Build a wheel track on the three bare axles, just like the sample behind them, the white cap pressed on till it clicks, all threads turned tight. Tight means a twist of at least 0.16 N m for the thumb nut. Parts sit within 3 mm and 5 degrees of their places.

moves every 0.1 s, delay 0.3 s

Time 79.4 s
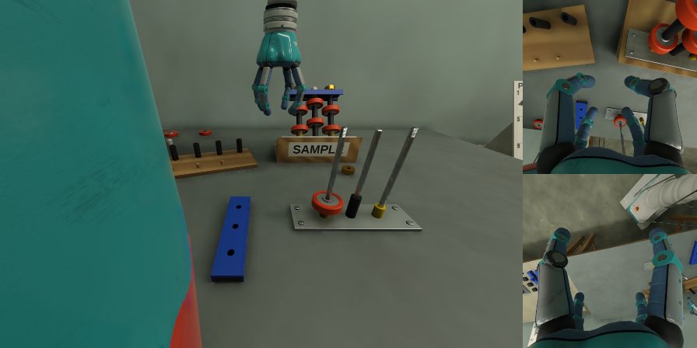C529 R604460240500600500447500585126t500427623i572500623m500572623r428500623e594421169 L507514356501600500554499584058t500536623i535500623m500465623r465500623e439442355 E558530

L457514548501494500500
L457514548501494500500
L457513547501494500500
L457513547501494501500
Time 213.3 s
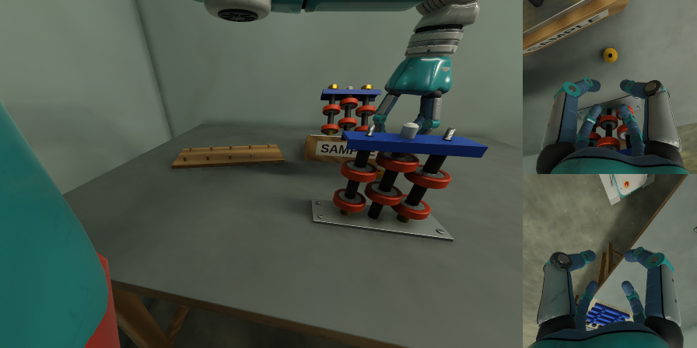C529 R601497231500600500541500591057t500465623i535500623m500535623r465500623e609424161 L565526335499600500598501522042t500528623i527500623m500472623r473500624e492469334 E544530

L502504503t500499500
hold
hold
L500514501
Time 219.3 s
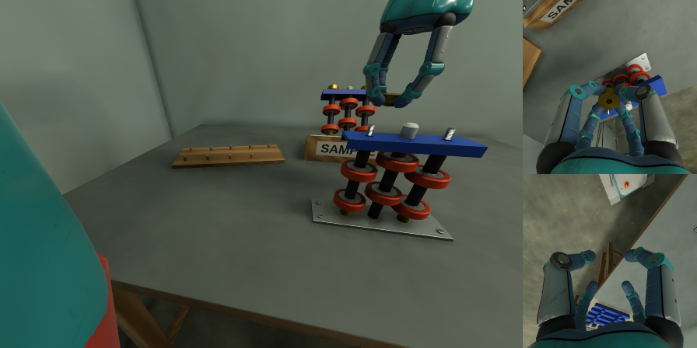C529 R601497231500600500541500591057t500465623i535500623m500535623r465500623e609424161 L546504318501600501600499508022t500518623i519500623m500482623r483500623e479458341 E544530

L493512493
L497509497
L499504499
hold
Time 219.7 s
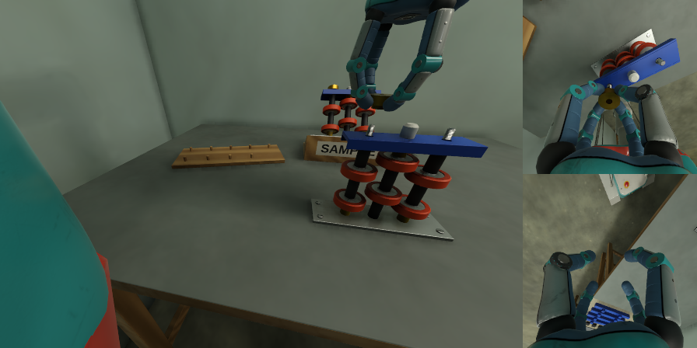C529 R601497231500600500541500591057t500465623i535500623m500535623r465500623e609424161 L538505309500600500600500508022t500518623i519500623m500482623r483500623e474457343 E544530

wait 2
L500500499
L500502499
L500503499
L499503499m501521489
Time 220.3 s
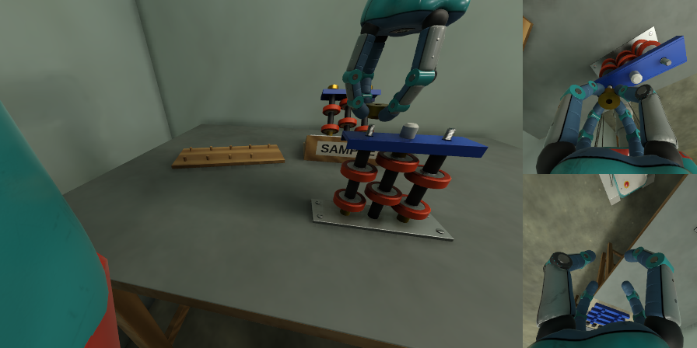C529 R601497231500600500541500591057t500465623i535500623m500535623r465500623e609424161 L537507309500600500600500508022t500518623i519500623m500482623r483500623e474458344 E544530

L499504499m501521489
L499504500m501521489
L499504499m501521489
L499504499m501521489
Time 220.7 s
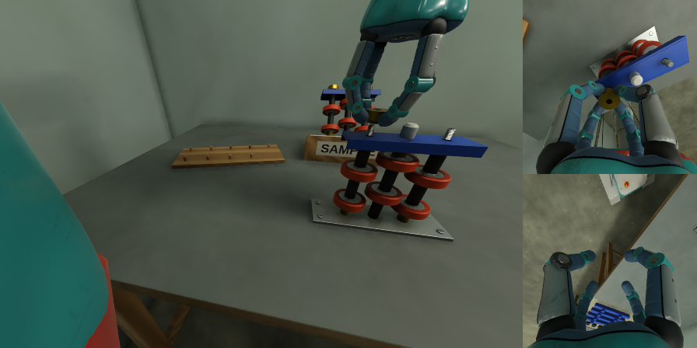C529 R601497231500600500541500591057t500465623i535500623m500535623r465500623e609424161 L537509309500600500600500508022t500518623i519500623m500482623r483500623e474459344 E544530

Lm502521489
L500500500m502521489
Lm502521489
Lm502521489
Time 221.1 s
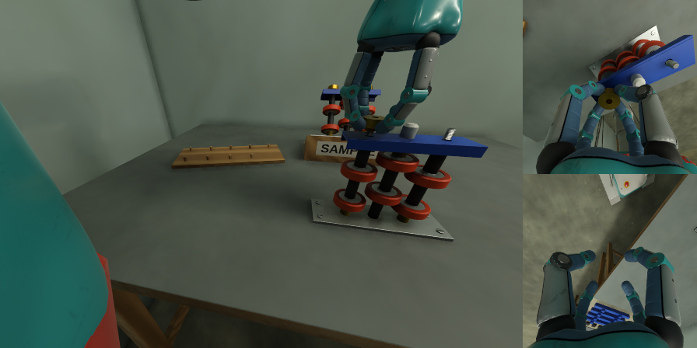C529 R601497231500600500541500591057t500465623i535500623m500535623r465500623e609424161 L537511309500600500600500508022t500518623i519500623m500482623r483500623e474460344 E544530

L500499499500505500500m502521489
L500499499500524500500m502521489
L500499499500544500500m502521489
L500499499500553500500m502521489
L500499499500555500500m502521489
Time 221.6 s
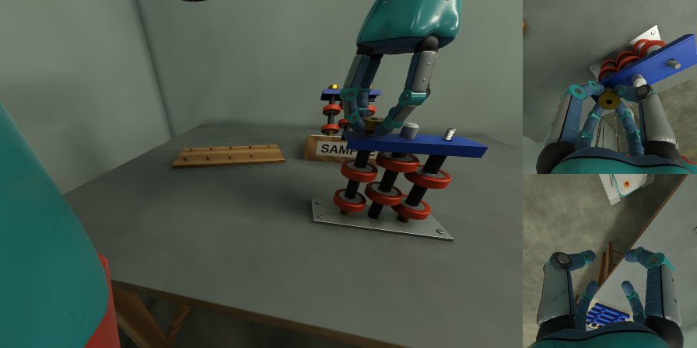C529 R601497231500600500541500591057t500465623i535500623m500535623r465500623e609424161 L537512309500600500600500505022t500518623i519500623m500482623r483500623e474460344 E544530

L501499499499555500500m502521489
L501499499499555500500m502521489
L501499499499555500500m502521489
L501499499500555500500m502521489
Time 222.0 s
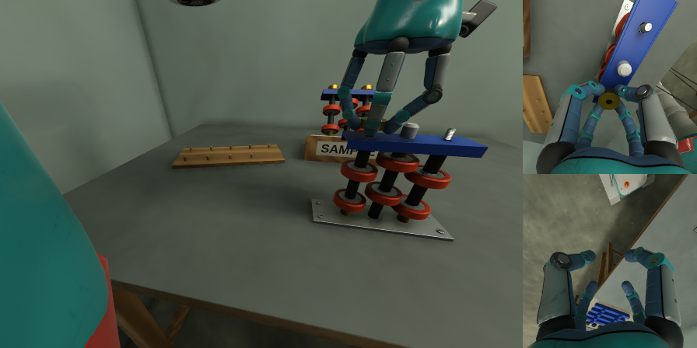C529 R601497231500600500541500591057t500465623i535500623m500535623r465500623e609424162 L537512309500600500585501448022t500518623i519500623m500482623r483500623e474462344 E544530

L501499499500555499500m502521489
L501499498499555499500m502521489
L501499498499555500500m502521489
L501499498500555500500m502521489
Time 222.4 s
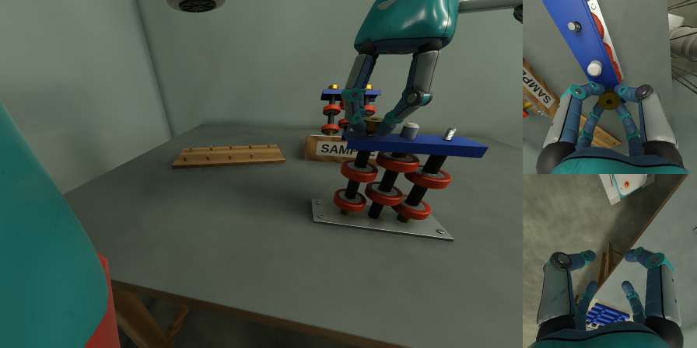C529 R601497231500600500541500591057t500465623i535500623m500535623r465500623e609424161 L537512309499600500511500401022t500518623i519500623m500482623r483500623e474464344 E544530

L501499498500555500500m502521489
L501499498500555500500m502521489
L501499498499555500500m502521489
L500499498499555500500m502520489
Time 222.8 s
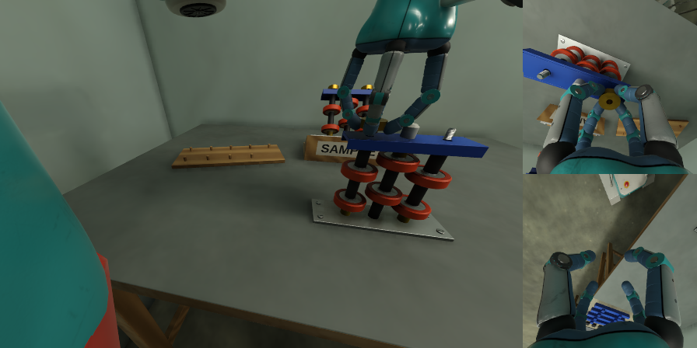C529 R601497231500600500541500591057t500465623i535500623m500535623r465500623e609424161 L537512309500600500444500417022t500518623i519500623m500482623r483500623e474465344 E544530

L500499497500555500500m502520489
L500499497500550500500t500490495i486500493m502515493r514500493
L500499497500529500500t500497499i496500499m500504499r504500499
L500499498500503500500t500501500i501500500m500499500r499500500e500497500
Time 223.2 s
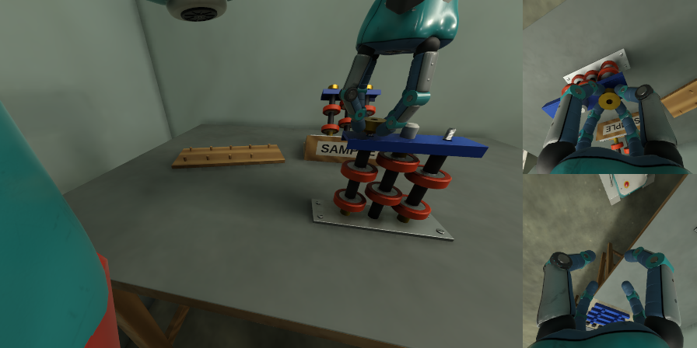C529 R601497231500600500541500591057t500465623i535500623m500535623r465500623e609424161 L537512309500600500400500492022t500518623i519500623m500482623r483500623e474466344 E544530

L500499498500475500500t500502500i502500500m500498500r498500500
L500499498500454500500t500503500i503500500m500497500r497500500
L499499498500445500500t500503500i504500500m500495500r496500500
L499499499500444500500t500504499i504500500m500495500r495500499
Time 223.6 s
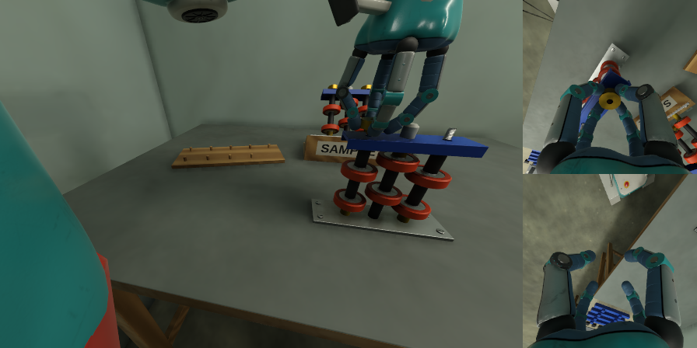C529 R601497231500600500541500591057t500465623i535500623m500535623r465500623e609424161 L537512309500600501406500534024t500519624i520500623m500482624r482500624e474466344 E544530

L499499499500444500500r496500499
L499499500500444500500t500501500r498500500
L499499500500444500500
L499498500501444500500
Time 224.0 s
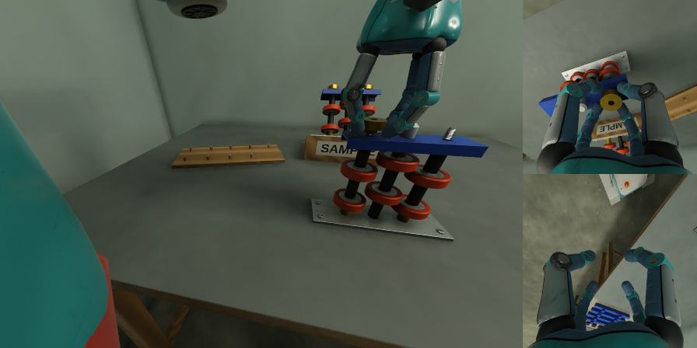C529 R601497231500600500541500591057t500465623i535500623m500535623r465500623e609424161 L537512309500600500404500472031t500523624i523500623m500478624r477500624e475465344 E544530

L500498499501444500500
L500499499500444499500
L500499500500444499500
L499499500500444500500e499495500
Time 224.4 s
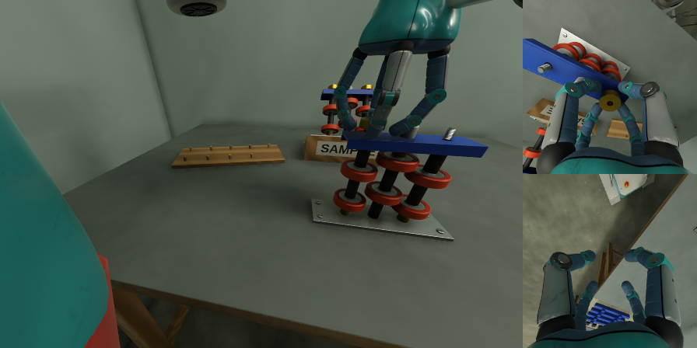C529 R601497231500600500541500591057t500465623i535500623m500535623r465500623e609424161 L537512309500600500465500406036t500525623i525500623m500475624r475500623e474465344 E544530

L499499499501444500500
L499499499501444500500
L499499499500444500500
L500498500500444500500
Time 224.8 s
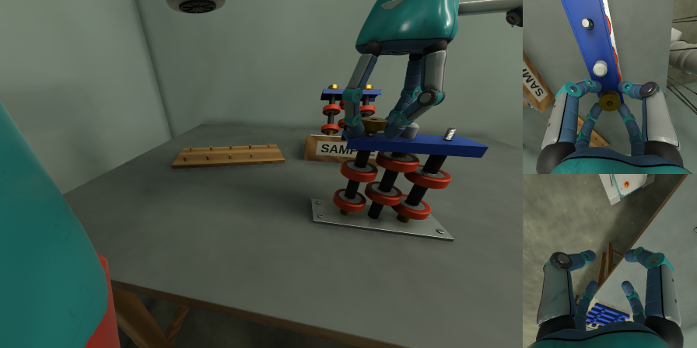C529 R601497231500600500541500591057t500465623i535500623m500535623r465500623e609424161 L537512309500600500545500411036t500525623i525500623m500475624r475500623e474464344 E544530

L500499500500444500500
L499499499500444500500
L499499499501444500500
L499498499501444500500e500492499
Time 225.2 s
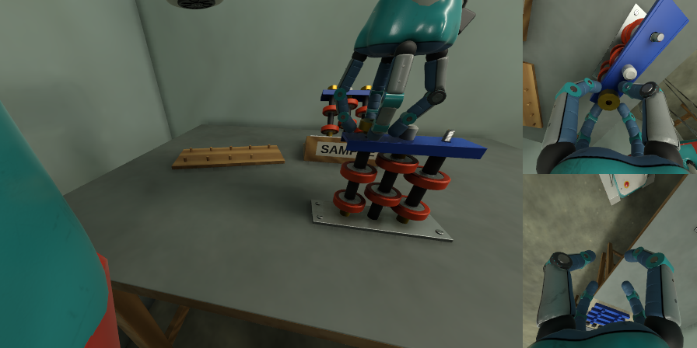C529 R601498231500600500541500591057t500465623i535500623m500535623r465500623e609424162 L537512309500600500596500473036t500525623i525500623m500475624r475500623e474462344 E544530

L500498499500444500500
L500498500500444500500
L499499500501444500500
L499499500501444500500
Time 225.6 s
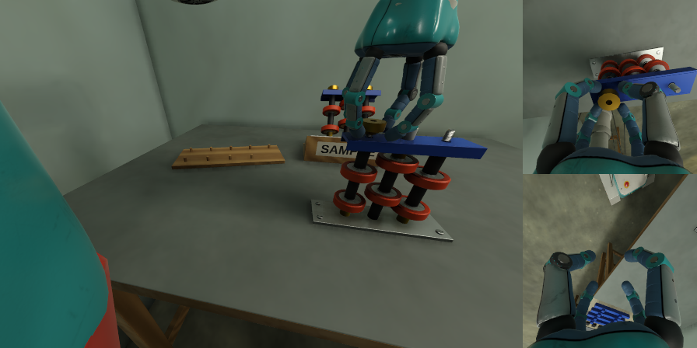C529 R601498231500600500541500591057t500465623i535500623m500535623r465500623e609424162 L537512309500600500585500552036t500525623i525500623m500475624r475500623e474460344 E544530

L499499499500444500500
L500500500500443500500
L500499500500444500500
L500498499501449500500t500494500i495500500m500506500r505500500
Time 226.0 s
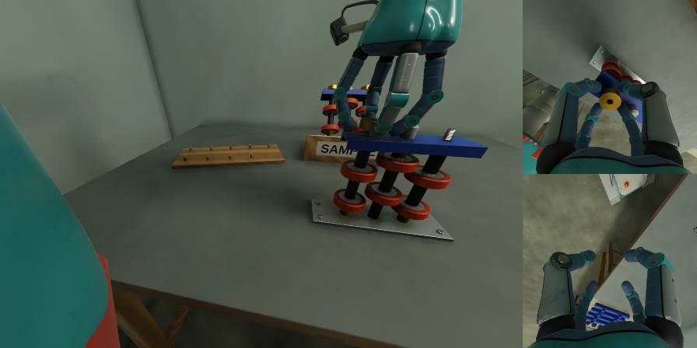C529 R601497231500600500541500591057t500465623i535500623m500535623r465500623e609424162 L537512309500600500520500598036t500525623i525500623m500475624r476500623e474458344 E544530

L499498499501467500500
L499499499500486500500t500494500i495500500m500506500r506500500
Lt500499499i495500500m500507499r506500500
Li497500500m500504499r504500500
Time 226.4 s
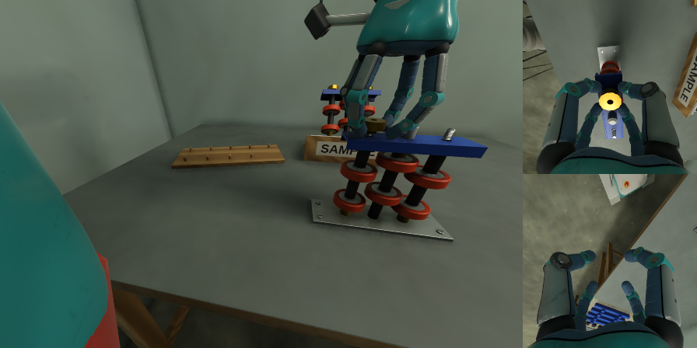C529 R601497231500600500541500591057t500465623i535500623m500535623r465500623e609424161 L537512309500600500443500582034t500523624i524500623m500476624r476500623e474457343 E544530

Lt500492497i492500497m500509496r508500496
Lt500486495i485500493m500515492r515500492
L499499499500505500500t500483493i480500489m500520489r520500489
L499499499500525500500
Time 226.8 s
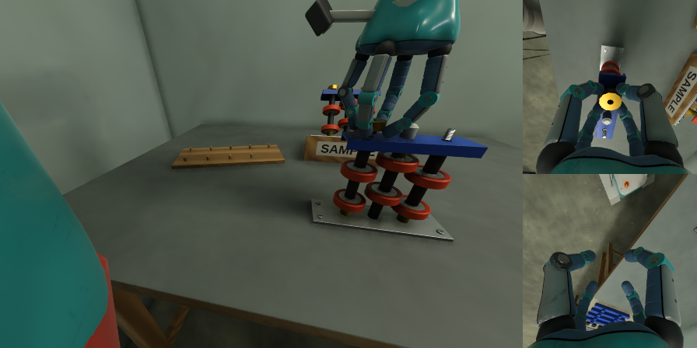C529 R601497231500600500541500591057t500465623i535500623m500535623r465500623e609424161 L537512309500600500433500575026t500521624i520500624m500481624r480500624e474457343 E544530

L500498499500546500500
L500498499500555500500
L500498499500556499500t500490495i488500494m500514493r513500493
L500498499499557499500t500488494i486500493m500516492r515500492
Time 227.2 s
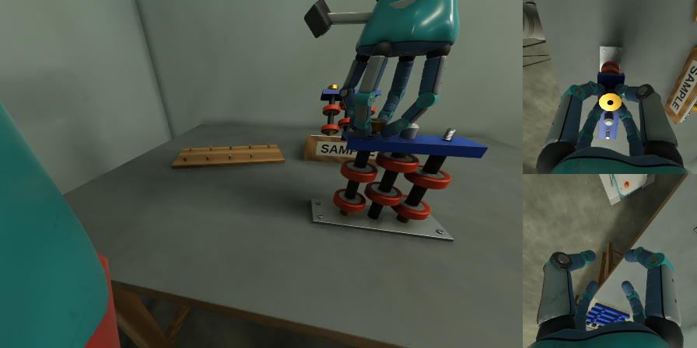C529 R601497231500600500541500591057t500465623i535500623m500535623r465500623e609424161 L537512309500600500446500584023t500519623i518500623m500483623r482500623e474457344 E544530

L500498499499557500500t500487493i483500491m500518491r517500491
L500498499500557500500t500485493i481500490m500519490r518500490
L500498499500556500500
L500498499500556500500e500500500
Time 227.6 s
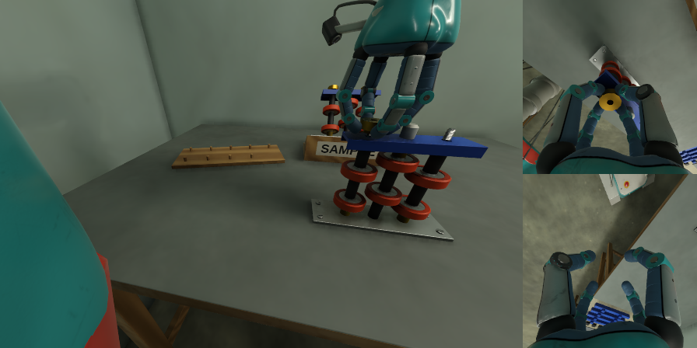C529 R601497231500600500541500591057t500465623i535500623m500535623r465500623e609424161 L537512309500600500514500599023t500519623i519500623m500483623r482500623e474459344 E544530

L500498499500557500500
L500498499500557500500
L501498499499557500500
L501498499499557500500
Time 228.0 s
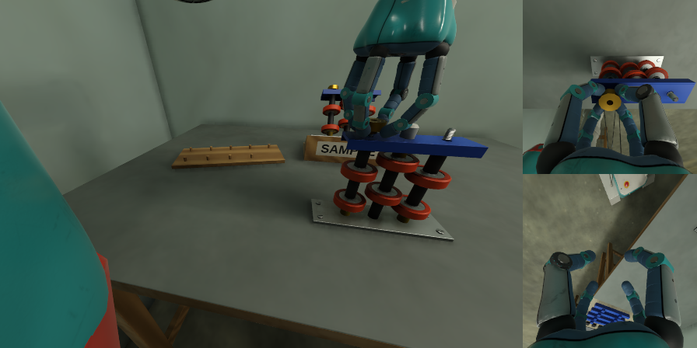C529 R601497231500600500541500591057t500465623i535500623m500535623r465500623e609424161 L537512309500600500588500548023t500519623i519500623m500482623r482500623e474460344 E544530

L501498498500556500500
L500498498500556500500
L500498498499557500500
L500498498499557500500t500486493m500520489
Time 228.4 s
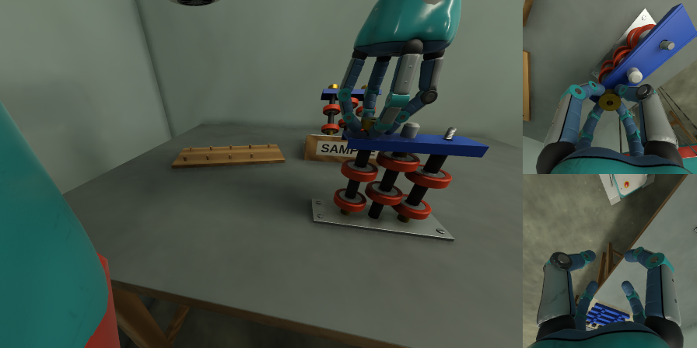C529 R601497231500600500541500591057t500465623i535500623m500535623r465500623e609424161 L537512309500600500597500476023t500518623i519500623m500482623r482500623e474462344 E544530

L500498498500557500500
L500498498500557500500
L500498498499557500500
L500498498499557500500
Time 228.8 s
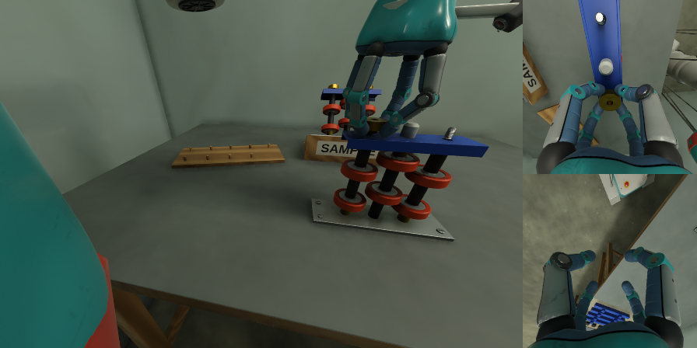C529 R601497231500600500541500591057t500465623i535500623m500535623r465500623e609424161 L537512309500600500539500408023t500518623i518500623m500482623r482500623e474464344 E544530

L500498498500557500500
L500498498500557500500
L500498498500557500500e500498500
L500498498500556500500
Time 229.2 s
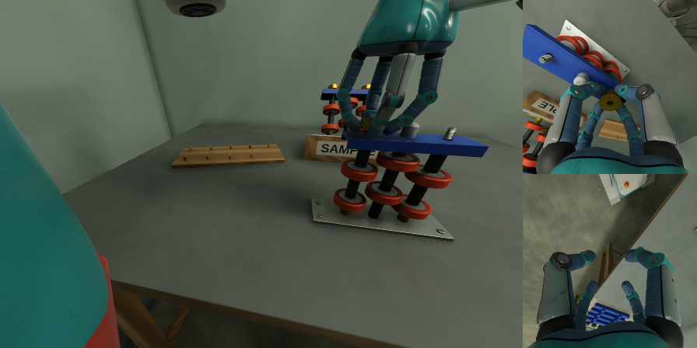C529 R601497231500600500541500591057t500465623i535500623m500535623r465500623e609424161 L537512309500600500458500409023t500518623i518500622m500482623r482500623e474465344 E544530

L500498498500556500500
L500498498500557500500
L500498498500552500500t500490496i487500494m500514493r514500494
L500498499500530500500t500497499i496500499m500504499r504500499
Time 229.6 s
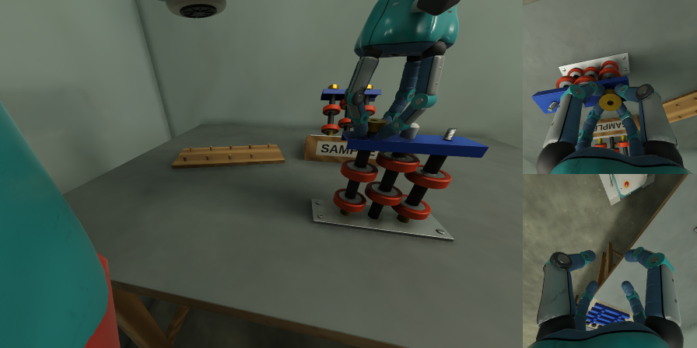C529 R601497231500600500541500591057t500465623i535500623m500535623r465500623e609424161 L537512309500600500405500470023t500519623i518500622m500483623r482500623e474465344 E544530

L500498499500503500500t500501500i501500500m500499500r499500500
L499498499500475500500t500502500i502500500m500498500r498500500
L499499499500454500500t500503499i503500499m500497499r497500499
L499499499500445500500t500503499i504500499m500496499r496500499
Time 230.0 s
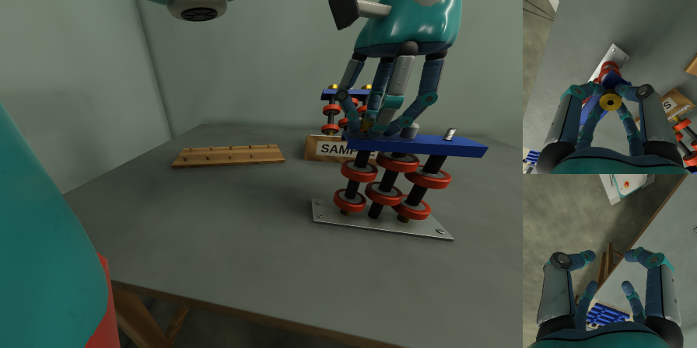C529 R601497231500600500541500591057t500465623i535500623m500535623r465500623e609424161 L537512309500600500407500536024t500520624i519500623m500482623r481500623e474466344 E544530

L499499499500444500500i503500500m500496500
L499498500500444500500m500496500
L499498500501444500500
L500499500501444500500
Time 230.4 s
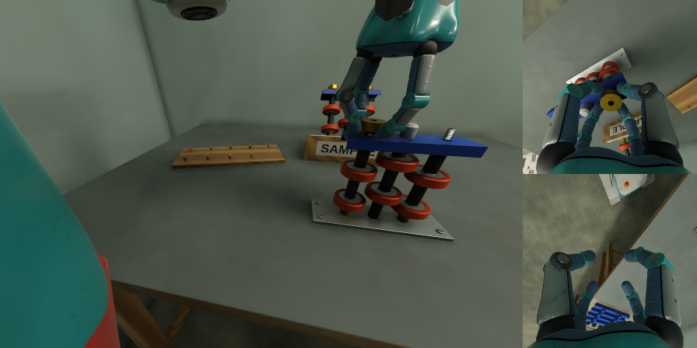C529 R601497231500600500541500591057t500465623i535500623m500535623r465500623e609424161 L537512309500600500402500482030t500523623i522500622m500479623r477500623e474466344 E544530

L500499499500444500500i501500500
L499499499500444500500
L499498499500444500500
L500500501501443500500i502500501
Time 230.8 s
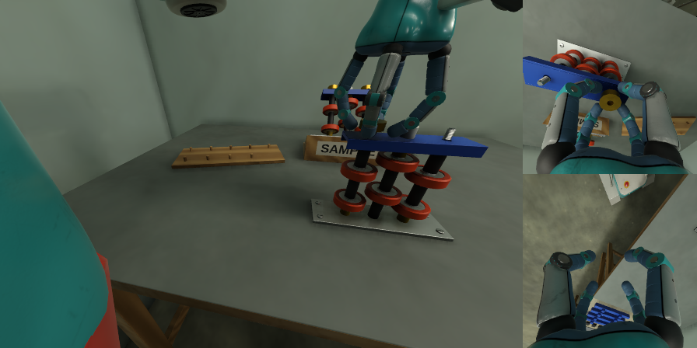C529 R601497231500600500541500591057t500465623i535500623m500535623r465500623e609424161 L537512309500600501447500415035t500524623i524500623m500475623r476500623e474465344 E544530

L500500501501444500500e499495500
L499498499500444499500
L499497499500444499500
L499499499500444500500
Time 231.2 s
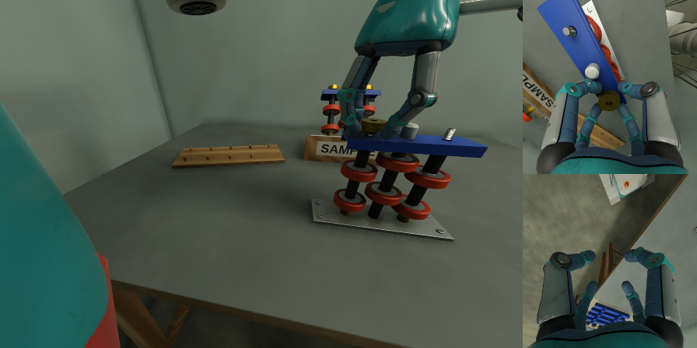C529 R601497231500600500541500591057t500465623i535500623m500535623r465500623e609424161 L537512309500600500526500404035t500524623i524500623m500475623r476500623e474464344 E544530

L500499500500444500500
L500499499500444500500
L499499499501444500500
L499498499501444500500e501494499
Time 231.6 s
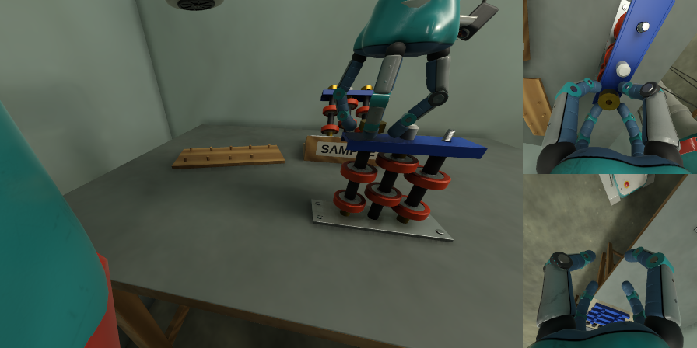C529 R601498231500600500541500591057t500465623i535500623m500535623r465500623e609424162 L537512309500600500589500454036t500524623i525500623m500475623r476500623e474463344 E544530

L500498499500444500500
L500498500500444500500
L499499500500444500500
L499499499500444500500
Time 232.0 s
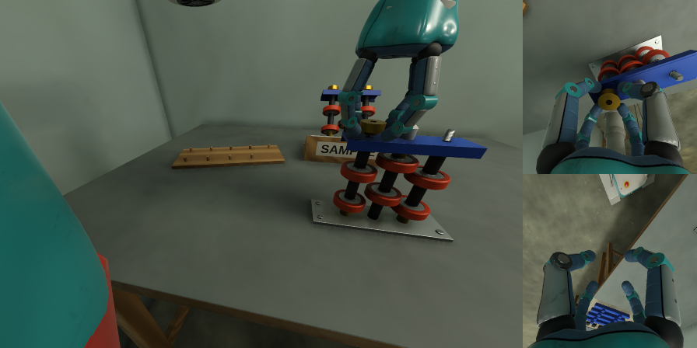C529 R601498231500600500541500591057t500465623i535500623m500535623r465500623e609424162 L537513309500600500594500534036t500524623i525500623m500475623r476500623e474462344 E544530

L499499499500444500500
L499498500501444500500e500494499
L500499501501443500500r499500501
L500499500500444500500r499500501
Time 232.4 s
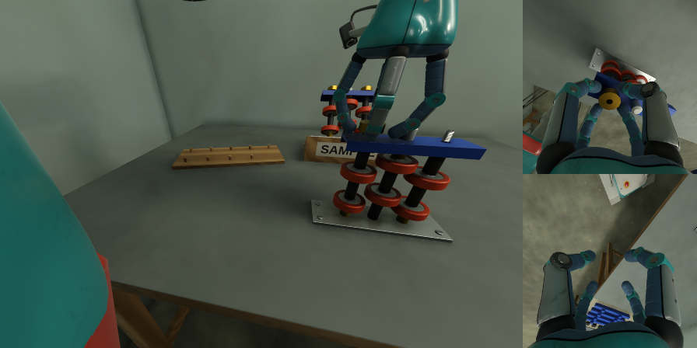C529 R601498231500600500541500591057t500465623i535500623m500535623r465500623e609424162 L537513309500600500539500592036t500524623i525500623m500475623r476500623e474460344 E544530

L500498499500449500500t500496500i495500500m500504500r504500500
L499499499500467500500r505500500
L499499499500486500500t500496500i495500500m500504500r505500500
Lt500501500i495500500m500504500r505500500
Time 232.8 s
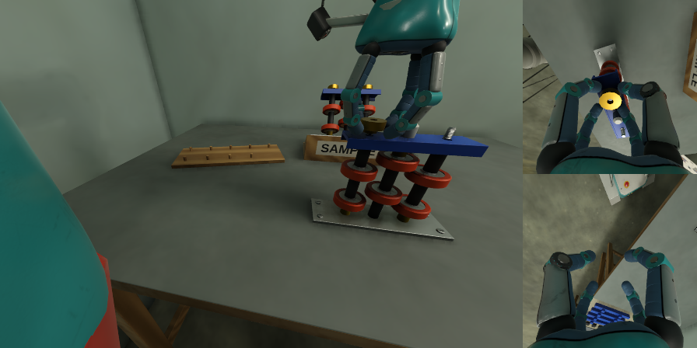C529 R601497231500600500541500591057t500465623i535500623m500535623r465500623e609424161 L537512309500600500459500591036t500524623i525500623m500475623r475500623e474457344 E544530

Li495500500m500504500r500500499
Li500500499m500504501r499500500
Li500500499m500502500
L500499500500505500500t500494498i490500496m500507497r510500497
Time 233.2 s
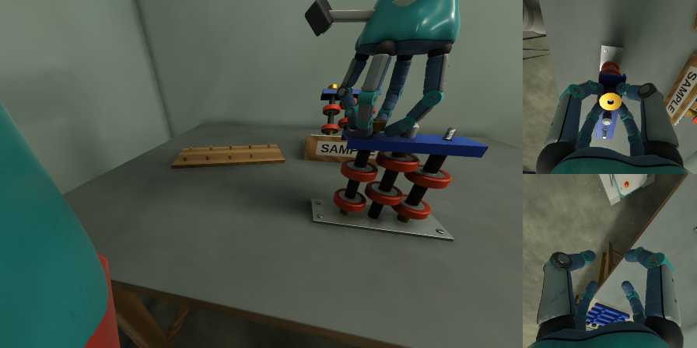C529 R601497231500600500541500591057t500465623i535500623m500535623r465500623e609424161 L537512309500600500433500575029t500522623i520500624m500479623r479500623e474457344 E544530

L500499500500525500500t500489496i483500493m500514493r517500493
L499499500500545500500t500488495i481500491m500516491r518500491
L500499500500555500500t500491496i484500493m500512494r514500494
L500498500500557500500t500490496i483500492m500513493r515500493
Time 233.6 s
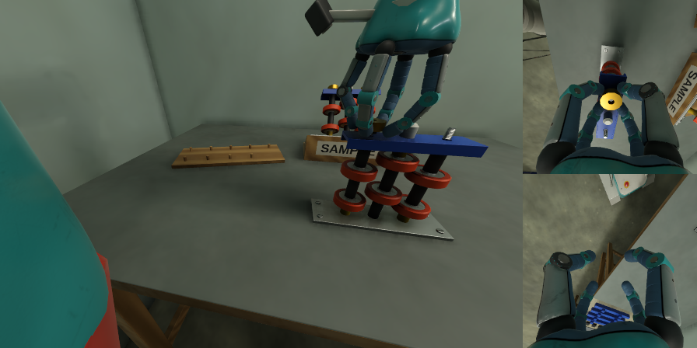C529 R601497231500600500541500591057t500465623i535500623m500535623r465500623e609424161 L537512309500600500436500577027t500522623i519500623m500482623r479500623e474457344 E544530

L500498500500557500500t500488495i481500490m500515492r517500492e500500500
L501498500500557499500t500487494i479500489m500517491r519500491
L501498500499556499500
L501498500499556500500r518500491
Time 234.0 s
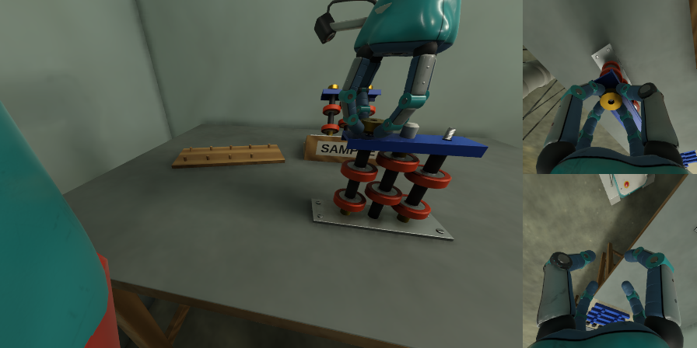C529 R601497231500600500541500591057t500465623i535500623m500535623r465500623e609424162 L537512309500600500504500600025t500521623i518500623m500483622r481500623e474459344 E544530

L501498499500557500500
L502498499500557500500
L502498499499557499500
L501498498499557499500
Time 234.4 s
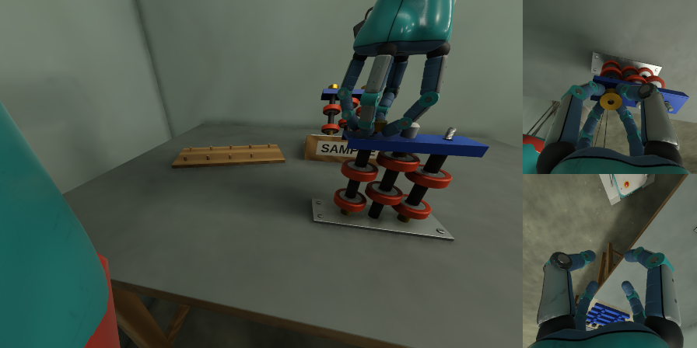C529 R601497231500600500541500591057t500465623i535500623m500535623r465500623e609424161 L537512309500600500576500565024t500520623i518500623m500483622r481500623e474460344 E544530

L501498498500557500500
L501498498500557500500
L501498497499556500500i478500488m501517490
L501498497499556500500m501517491
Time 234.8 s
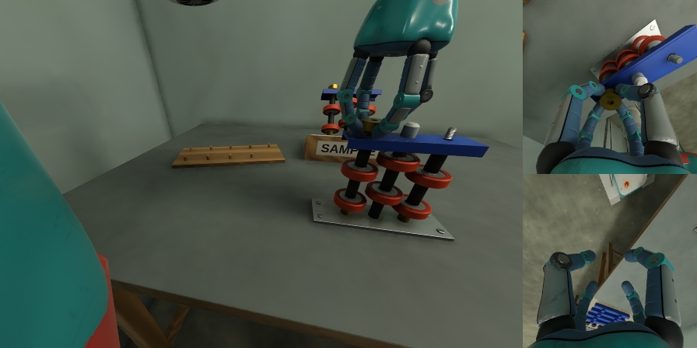C529 R601497231500600500541500591057t500465623i535500623m500535623r465500623e609424161 L537512309500600500600500497024t500520622i518500623m500483623r481500623e474462344 E544530

L501498497499557500500
L500498497499557500500
L500498497499557500500
L500498497500557500500i479499488m501517491r519499490e501499500
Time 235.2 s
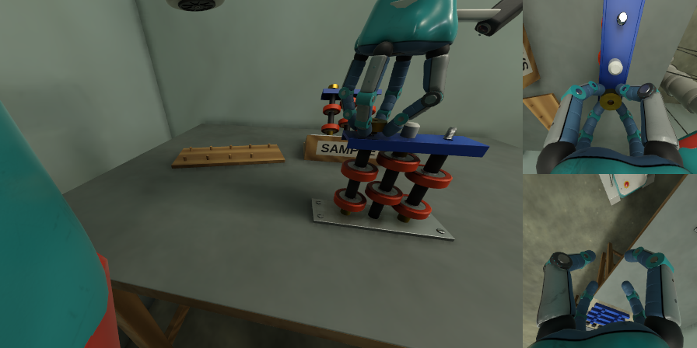C529 R601497231500600500541500591057t500465623i535500623m500535623r465500623e609424161 L537512309500600501558501418024t500520622i518500623m500483622r481500623e474463344 E544530

L500498497500557500500i478499488m501517491r519499490
L499498497499557500500i479499488m501517491r519499490
L499498497499557500500i479499488m502517491r519499490
L499498498500557500500i478499488m502517491r519499490
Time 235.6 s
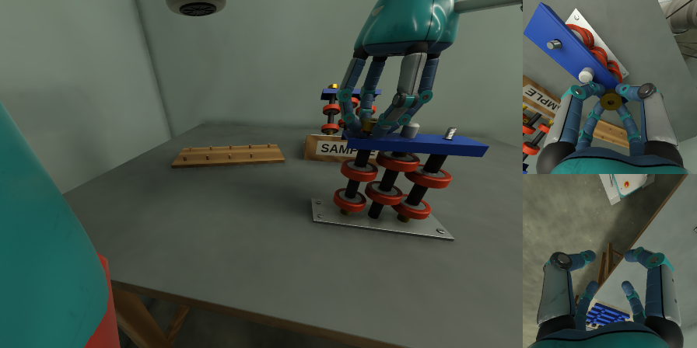C529 R601497231500600500541500591057t500465623i535500623m500535623r465500623e609424161 L537512309500600500478500402024t500520622i518500623m500483622r481500623e474464344 E544530

L499498498500557500500i479499488m502517491r519499490
L499498498500557500500i479499488m502517491r519499490
L499498499500557501500i479499488m502517491r519499490
L499498499500551501500t500492497i485499493m501512495r514499494
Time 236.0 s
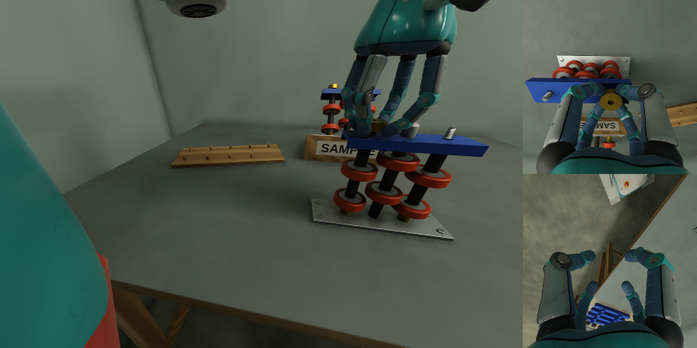C529 R601497231500600500541500591057t500465623i535500623m500535623r465500623e609424161 L538512309500600500413501451024t500520622i518500623m500483622r481500623e474465344 E544530

L499498499500530500500t500498499i495500498m500504498r504500498
L499498499500504500500t500501500i501500500m500499500r499500500
L499498500500475500500t500502500i502500500m500498500r498500500
L499499500500454500500t500503500i503500500m500497500r497500500
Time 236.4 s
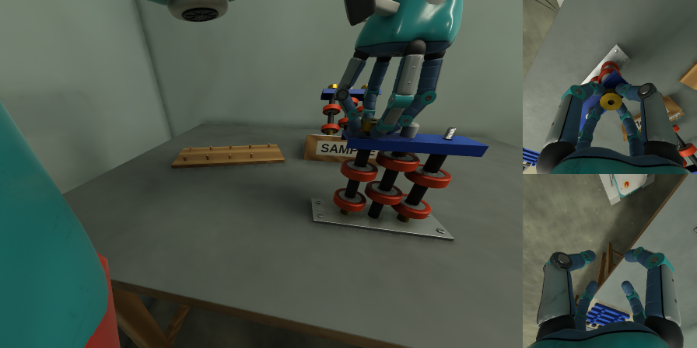C529 R601497231500600500541500591057t500465623i535500623m500535623r465500623e609424161 L537512309500600500404500529024t500520623i518500623m500483622r481500623e475466344 E544530

L499499500500445500500
L499499499500444500500t500500499
L499498499501444500500t500499500i503500500m500497500r498500500
L499498499501444500500t500500501m500497500
